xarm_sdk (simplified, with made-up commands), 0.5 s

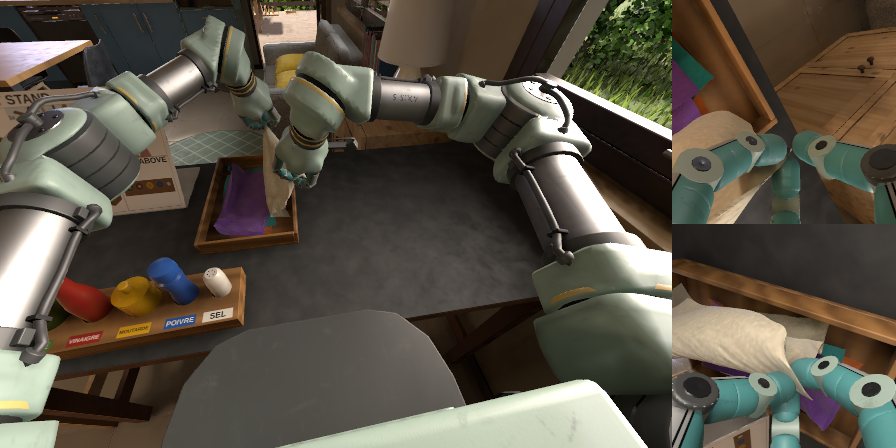R 548 -1 151, 47 22 -85, -83 45 -34, 0, tips 0 -1 139, 10 8 148, -7 5 146. L 768 60 167, 56 -13 -82, 83 8 56, 5, tips 0 15 147, 8 -3 146, -8 -3 146. Base. Head -10 48. Camera 104 -14 478, 65 -12 -75, -17 -98 0
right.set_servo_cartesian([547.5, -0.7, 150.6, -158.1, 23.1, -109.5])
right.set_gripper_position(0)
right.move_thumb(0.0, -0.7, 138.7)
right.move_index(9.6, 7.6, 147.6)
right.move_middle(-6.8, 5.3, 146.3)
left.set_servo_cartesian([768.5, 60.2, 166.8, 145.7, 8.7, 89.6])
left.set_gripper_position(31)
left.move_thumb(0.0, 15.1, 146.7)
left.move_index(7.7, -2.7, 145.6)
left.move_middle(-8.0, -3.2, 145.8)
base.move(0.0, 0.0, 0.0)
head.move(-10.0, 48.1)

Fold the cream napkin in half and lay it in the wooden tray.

right.set_servo_cartesian([547.2, 15.2, 143.9, -158.5, 23.8, -110.5])
right.move_thumb(0.0, 4.8, 135.5)
right.move_index(3.3, 1.6, 144.0)
right.move_middle(-3.5, 2.0, 144.2)
left.set_servo_cartesian([767.8, 75.3, 163.7, 145.8, 9.2, 89.6])
left.set_gripper_position(0)
left.move_thumb(0.0, 14.4, 146.9)
left.move_index(3.4, -2.5, 144.1)
left.move_middle(-5.0, -2.6, 144.8)
base.move(0.0, 0.1, 0.0)
head.move(-10.1, 48.1)
